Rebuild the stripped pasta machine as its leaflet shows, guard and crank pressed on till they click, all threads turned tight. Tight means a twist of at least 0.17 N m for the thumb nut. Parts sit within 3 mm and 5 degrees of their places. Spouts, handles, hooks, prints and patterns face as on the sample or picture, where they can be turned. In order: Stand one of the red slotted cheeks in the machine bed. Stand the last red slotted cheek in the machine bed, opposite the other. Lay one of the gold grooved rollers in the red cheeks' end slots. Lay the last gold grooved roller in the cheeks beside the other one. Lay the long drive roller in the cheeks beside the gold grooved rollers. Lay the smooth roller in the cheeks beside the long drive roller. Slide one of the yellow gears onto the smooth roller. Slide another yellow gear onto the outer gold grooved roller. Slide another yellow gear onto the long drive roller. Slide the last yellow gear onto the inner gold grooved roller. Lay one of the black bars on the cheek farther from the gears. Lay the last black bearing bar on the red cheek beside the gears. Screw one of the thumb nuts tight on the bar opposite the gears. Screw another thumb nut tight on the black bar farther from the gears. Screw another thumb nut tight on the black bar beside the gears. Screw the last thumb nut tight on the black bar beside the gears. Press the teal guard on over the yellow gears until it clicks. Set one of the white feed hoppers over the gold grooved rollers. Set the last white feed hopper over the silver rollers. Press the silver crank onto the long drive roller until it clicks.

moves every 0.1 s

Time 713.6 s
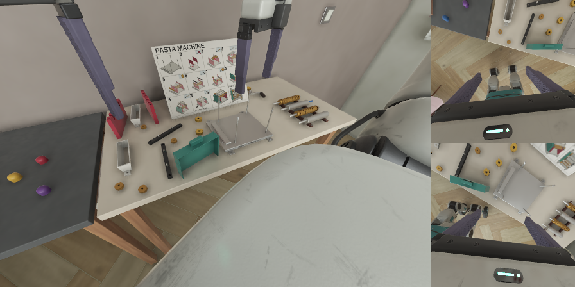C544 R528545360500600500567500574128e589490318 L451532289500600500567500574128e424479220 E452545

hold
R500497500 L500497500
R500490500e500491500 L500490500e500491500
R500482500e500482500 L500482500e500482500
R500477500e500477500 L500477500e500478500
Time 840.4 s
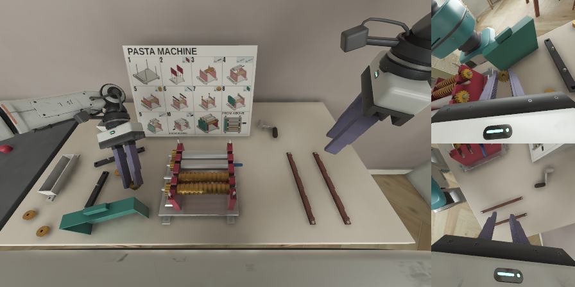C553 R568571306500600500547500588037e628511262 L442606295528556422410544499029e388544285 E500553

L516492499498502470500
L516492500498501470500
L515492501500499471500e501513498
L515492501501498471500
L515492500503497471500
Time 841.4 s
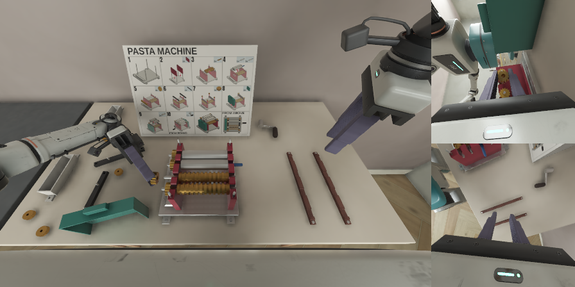C553 R568570306500600500547500588037e628510262 L458599295569507428495600505029e389562280 E500553

L506499501501498494500
L502500501
L500500500500500500500
hold
hold
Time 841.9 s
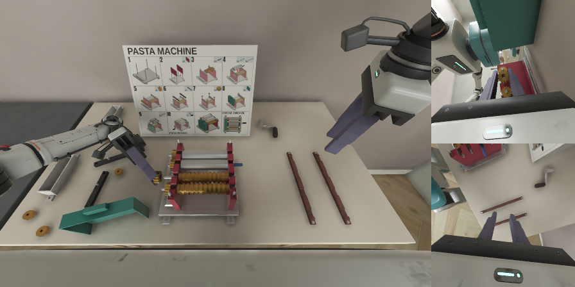C553 R568570306500600500547500588037e628510262 L460598296571504429500600506029e390563279 E500553

hold
L504500499500499500500
L508500499
L510500499
L512500499
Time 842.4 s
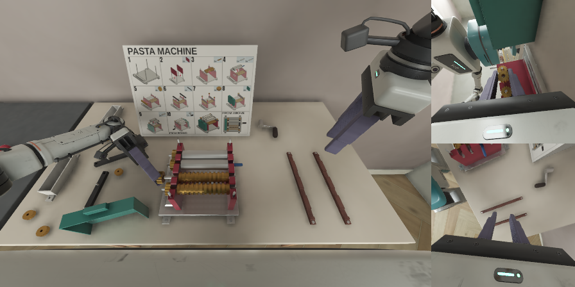C553 R568570306501600500547500588037e628511262 L463598295571504430500600506029e390563279 E500553

L514500500
L515500500
L514500500
L511500500
L507500500
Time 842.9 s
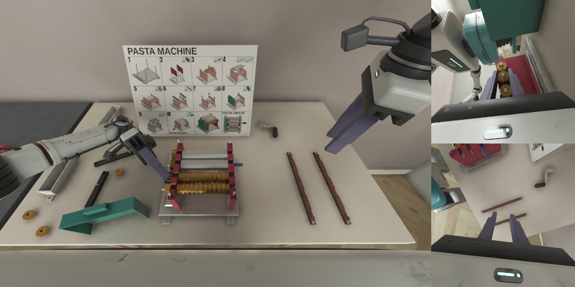C553 R568570306501600500547500588037e628510262 L469598295571504430500600506029e392565280 E500553

hold
hold
hold
L502500500
L501500500500499500510
hold
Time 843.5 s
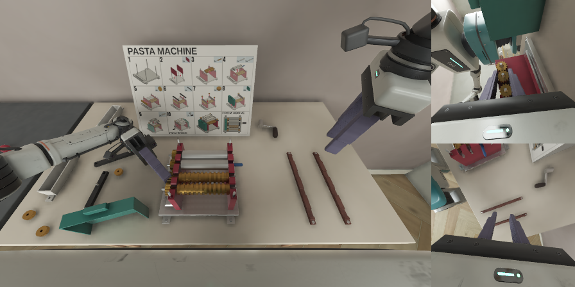C553 R568570306501600500547500588037e628510262 L469598295571504430500600506029e392565280 E500553

L501500500
hold
hold
hold
L493500500
L484501500501500501500
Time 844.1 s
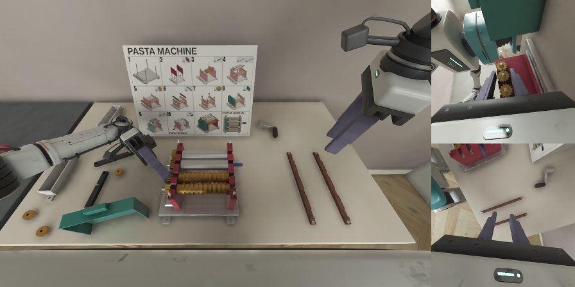C553 R568570306500600500547500588037e628510262 L468598295572504430500600506039e391564280 E500553

L470501501503500502497e488489495
L461502502507500504500
L460504506514501510500
L464506510521502514500
L468506515524502516500
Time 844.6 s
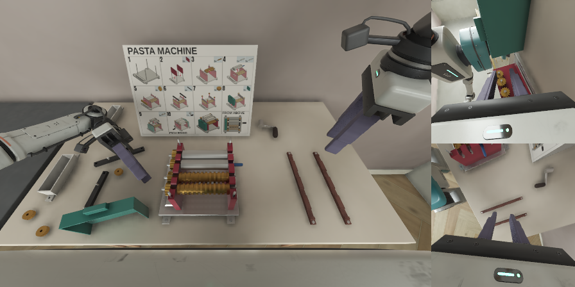C553 R568570306500600500547500588037e628510262 L450600298569528433487596526036e382555275 E500553

L470506520524503517500
L471505523523503517500
L471504524523504517500
L471504525523504517500
L470503525522505517500
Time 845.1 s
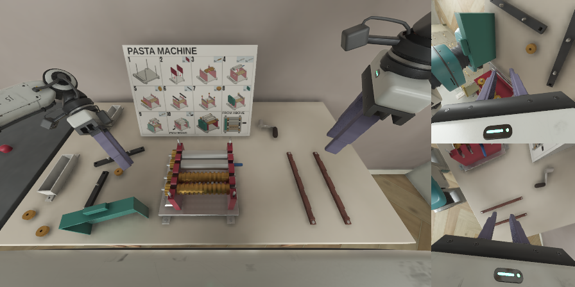C553 R568570306500600500547500588037e628510262 L433602310549573453463566565036e376543271 E500553

L469502525522505518500
L470502526522505518500
L469503526521505518500
L470506525520506519500
L476515520518505518500
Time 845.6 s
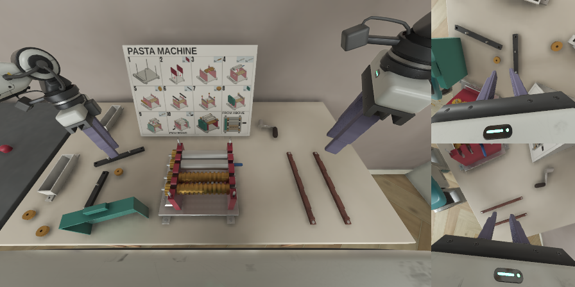C553 R568570306501600500547500588037e628510262 L417604324515598485456520587036e373537267 E500553

L483522514515504515500e496498493
L491521508510503509500
L497514503
L499508500501500501500
hold
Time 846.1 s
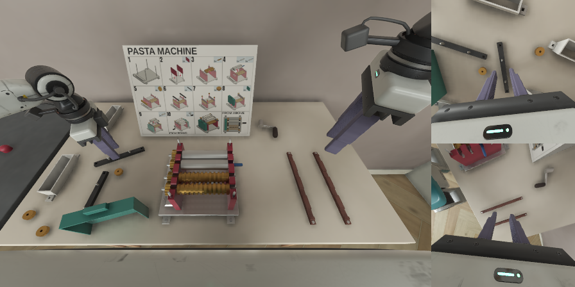C553 R568570306501600500547500588037e628510262 L412613328500600500458500591036e372538265 E500553

hold
hold
hold
L501505501
L501511502
L501515501
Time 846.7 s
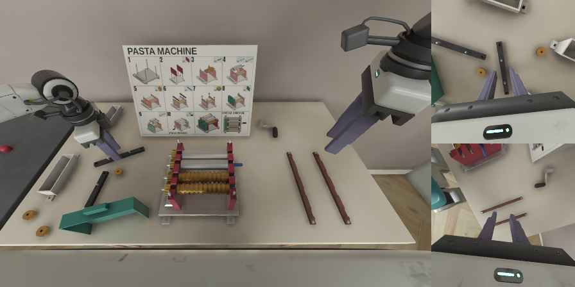C553 R568570306500600500547500588037e628510262 L412616328500600500458500591036e372539265 E500553

L501516501
L500513500
L500509500
L500505500
L500502500
